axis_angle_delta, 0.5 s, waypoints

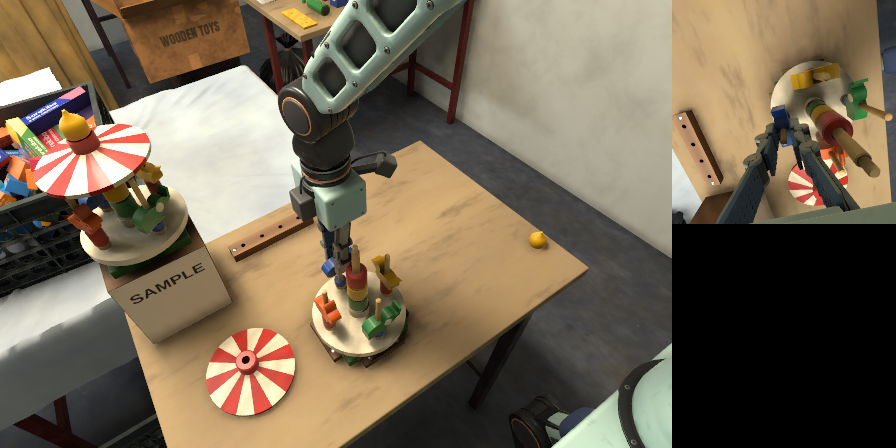R 465 148 125, 0 0 -100, -100 0 0, 17. Base. Camera 105 330 656, 59 -31 -75, -53 -85 -7

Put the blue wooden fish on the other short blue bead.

position: 0.0 0.0 -2.9; rotation: 0.32 -0.95 0.00 0.2; gripper: 3.0
